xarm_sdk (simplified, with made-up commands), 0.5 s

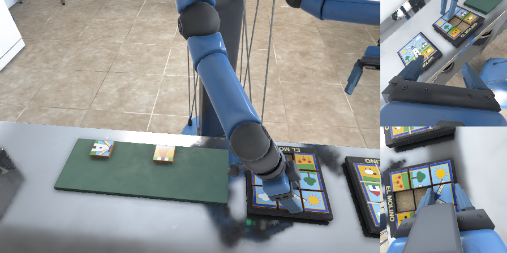R 623 -74 40, 21 53 -82, 93 -36 0, 54. L 452 212 154, 50 -57 -66, -87 -33 -37, 94. Base. Camera 890 -389 642, -67 17 -73, 26 97 -1
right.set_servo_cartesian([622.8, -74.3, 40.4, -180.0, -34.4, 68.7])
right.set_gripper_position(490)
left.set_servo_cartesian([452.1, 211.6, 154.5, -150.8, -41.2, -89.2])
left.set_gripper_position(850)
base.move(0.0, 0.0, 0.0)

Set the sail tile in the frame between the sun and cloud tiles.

right.set_servo_cartesian([623.0, -74.3, 40.1, -179.9, -34.4, 68.6])
right.set_gripper_position(625)
left.set_servo_cartesian([452.4, 211.8, 154.2, -150.8, -41.2, -89.2])
base.move(0.0, -0.1, 0.0)
